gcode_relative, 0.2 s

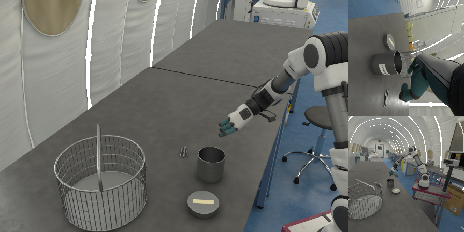R 410 -620 141, 55 -44 -71, 74 65 17, 21, tips 16 23 106, 17 73 107, 6 44 73, -10 40 65. Camera 939 283 831, -30 -80 -51, -94 34 1

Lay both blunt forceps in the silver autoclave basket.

G91 G1 X7.0 Y-16.0 Z-2.9 A5.0 B1.8 C-6.1 S21.3
M100 (thumb) -0.1 -0.8 0.6
M100 (index) 0.2 0.6 0.5
M100 (middle) 0.0 0.0 1.5
M100 (ring) 0.0 0.0 1.5
